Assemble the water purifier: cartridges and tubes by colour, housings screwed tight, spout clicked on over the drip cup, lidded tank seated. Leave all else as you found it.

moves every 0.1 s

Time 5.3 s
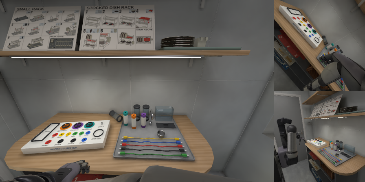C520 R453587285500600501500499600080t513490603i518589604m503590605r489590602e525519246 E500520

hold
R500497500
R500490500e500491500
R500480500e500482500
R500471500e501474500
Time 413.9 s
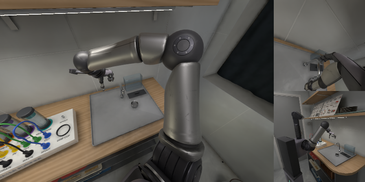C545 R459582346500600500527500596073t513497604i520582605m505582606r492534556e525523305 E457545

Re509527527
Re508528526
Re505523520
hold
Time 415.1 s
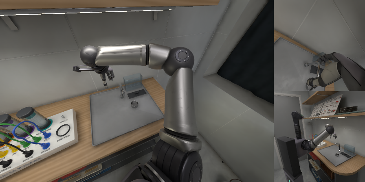C545 R460582350504599489506510599060t513505605i520578606m505578605r492534554e531536316 E457545

R516499517487463499500t500493499i500502499m500502500r500500501e529523510
R523499515489461500500m500501500e534526509
R528499513491459501500
R533499510493458503500
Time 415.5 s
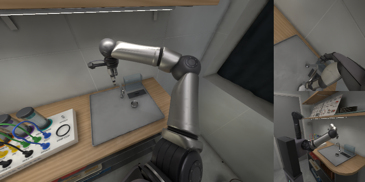C545 R467582355511597480465523591068t513499604i520580605m505580605r492534555e541543319 E457545

R538499509494458504500
R541501507496458506500
R543505505497458507500
R542512502499459508500
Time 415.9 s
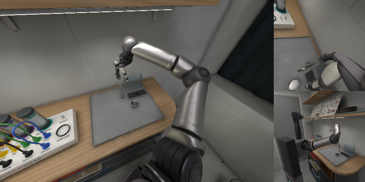C545 R480583357514597481427524564068t513499604i520580605m505579605r492534555e554553318 E457545

R541521499500459509500
R537536495503460510500
R532550491505461510500
R524564487507467511500
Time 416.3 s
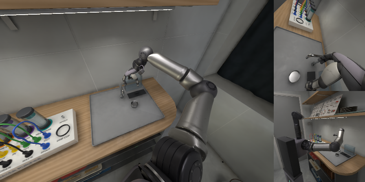C545 R492595356511599489405513527068t513499604i520580605m505579605r492534555e566566315 E457545

R516572484508473510500
R508574483507480509500
R504570485507486508500
R502557489505491505500
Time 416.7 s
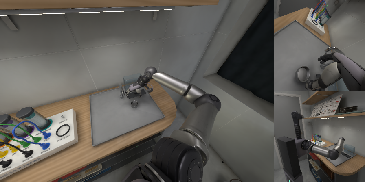C545 R495618352502600498400502505068t513499604i520580605m505580605r492534555e574580309 E457545

R501542493503495503500
R500525496
hold
hold
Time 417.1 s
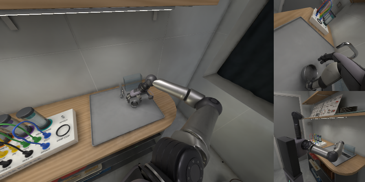C545 R495627351500600500400500502068t513499604i520580605m505579605r492534555e576583307 E457545

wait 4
R499499500
R499499501
hold
hold
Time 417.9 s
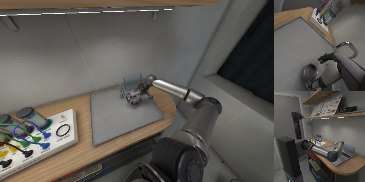C545 R495627351500600500400500502068t513499604i520580605m505579605r492534555e576583307 E457545

hold
hold
R499509500
R499518500
R499524501
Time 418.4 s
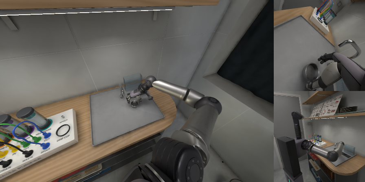C545 R495630351500600500400500502068t513499604i520580605m505579605r492534555e575583307 E457545

R500523501
R500517500
hold
hold
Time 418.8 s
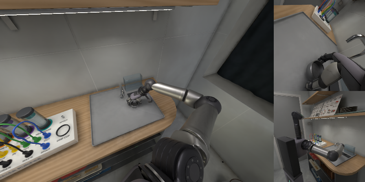C545 R495635352500600500400500502068t513499604i520580605m505579605r492534555e575582308 E457545

Rt500505500i500495500m500496500
R499499500t500506500i500494500m500490500
Rt500506500i500494500m500495500
Rt500506500i500494500m500495500
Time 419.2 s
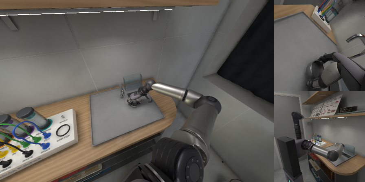C545 R495635352500600500400500502055t513505604i520573605m505573605r492534555e575582308 E457545

Rt500502500i500498500m500499500
Rt500514499i500493500m500492499r500500499
Rt500503500i500498500m500498500r500500501
Rt501513499i500493500m500494499r500500499
Rt502523496i499488499m500489498r500500497
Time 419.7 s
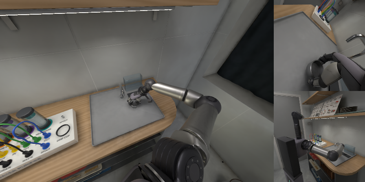C545 R495635352500600500400500502048t513509604i520570605m505570605r492534555e575582308 E457545

Rt501524496r500500497
Rt501520497m500490498r500500498
Rt500514499i499492500m500493499r500500498
Rt501510499i499494499m500495499r500500498
Rt500508500i499495500m500496500r500500498
Rt500506500i500496500m500497500r500500498
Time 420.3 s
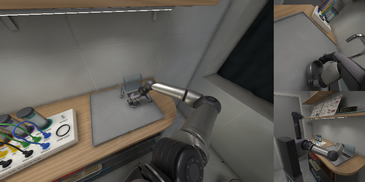C545 R495635352500600500400500502048t513509605i520570605m505569605r492534550e575582308 E457545

Rt500505500i500497500m500498500r500501498
Rr500501499
R500493498t501508500i499496500m500497500r500501501
R500482497t501512499i499494500m500495499r500501500
R498474486t501513499i499493500m500494499r500501499
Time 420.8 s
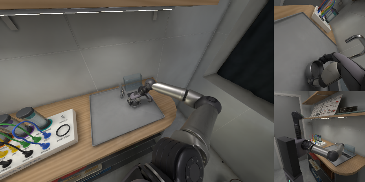C545 R495634352501600500400501502048t513509605i520570605m505570605r492535550e575583307 E457545

R493475466500501501500r500501498
R481481449500502500500t501512499
R465486439500503500500t501510499i500494499m500495499r500500499
R450489438500504500500t500509499i500495499m500496499r500500499
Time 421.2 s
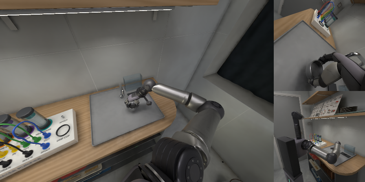C545 R490627339500600500400500504048t513509605i520569606m505569605r492536548e578586304 E457545

R441490439500504500500t500508499
R438491440i499496500m500497500
R437491441499503500500t500507500r500500501
R436491441499503500500t500506500i499497500m500498500e437447540
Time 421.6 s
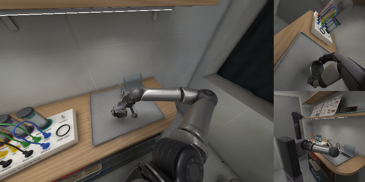C545 R472624321500600501400500507048t513509604i520570605m505569605r492536547e568574314 E457545

R435492443499504500500r500499502
R432492447t500508500i500496500r500499502
R428491453499503501500t501510499i500495500m500496499r500500501
R423491462499504501500t501511499i500494500m500495499r500500499e402467510
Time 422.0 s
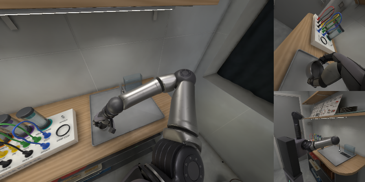C545 R451621304501600501401501511048t513509605i520570605m505569605r492535549e542557324 E457545

R418491472500504501500t501512499r500501498e404477501
R415491483500504501500t500510499e410487493
R413491494500504501500t500508499i499495499m500496499e418494487
R415492503500504501500t500507500i499496500m501497500e427502484
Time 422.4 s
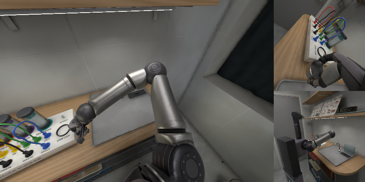C545 R425619297501600500401501515048t513509604i520569605m505569605r492536548e513551324 E457545

R420494510500504501500t500506500r500499501
R433499512t500506500i500497500m500498500r500499502
R450505511t500508500i500496500
R468507508t501511499i499494499m500495499
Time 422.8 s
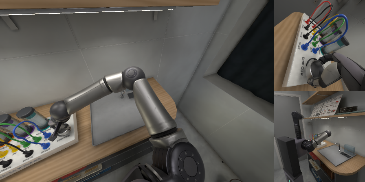C545 R403619299501600500402501518048t513508605i520570605m505569606r492535549e495554318 E457545

R483506505t501512499r500500499
Rr500501498
Rt500510499
Rt500508499i500495500m500497499
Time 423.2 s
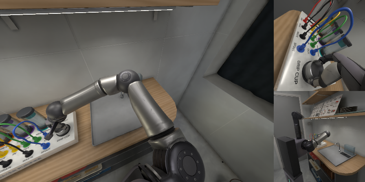C545 R398620301500600500402500518048t513509605i520570605m505569605r492536548e491556317 E457545

R500499500500501500500t500506499i500496500
Rt500506500i500497500m500498500r500499501
Rt500505500r500499502
R500500499
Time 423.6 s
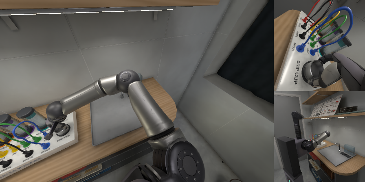C545 R398620301500600500402500519049t513508604i520570605m505570605r492535548e491555317 E457545

R500503499501500500500t501508500i499496500
R500506499t501509499i499495500m500496499
R500508499r500500499
R500508499
